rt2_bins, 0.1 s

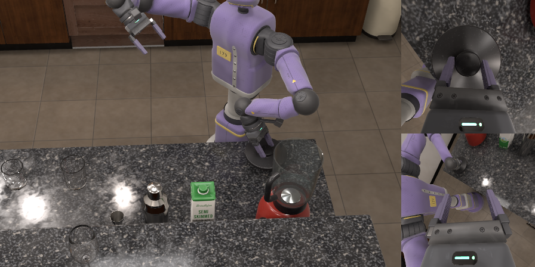R 372 -85 1352, -10 77 -63, 95 -11 -28, 68. L 205 274 993, -10 55 -83, 98 18 0, 51. Camera 1447 1037 2544, -53 -45 -72, -66 75 2

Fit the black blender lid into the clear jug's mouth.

0 128 128 128 128 128 128 0 127 128 129 128 128 128 103
